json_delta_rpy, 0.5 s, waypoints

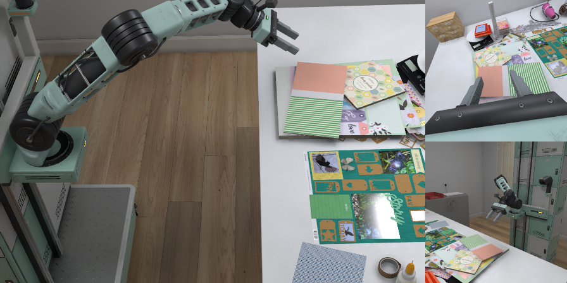R 899 128 197, 82 -4 -57, -5 -100 0, 59. Camera 784 -1249 1220, -7 70 -71, 100 4 -6

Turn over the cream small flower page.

{"arm": {"position": {"x": -5.0, "y": -0.3, "z": 2.9}, "rotation": {"roll": -0.1, "pitch": 0.1, "yaw": 0.0}, "grip": 1.00}}
